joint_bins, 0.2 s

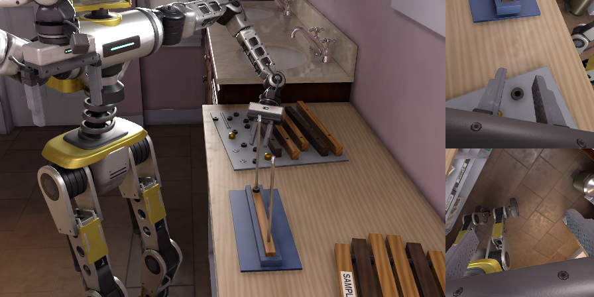R joints -7 124 29 110 -51 95 -147, 336 -322 437, 0 0 -100, 0 -100 0, 110. L joints 74 97 -120 101 -34 46 -114, 274 375 82, 21 -67 -71, -96 -29 0, 33. Torso joints 465. Base. Camera 1054 -799 778, -55 70 -46, 78 62 1

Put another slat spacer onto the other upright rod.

128 128 128 128 128 128 128 255 127 144 123 118 137 141 110 77 128 128 128 128
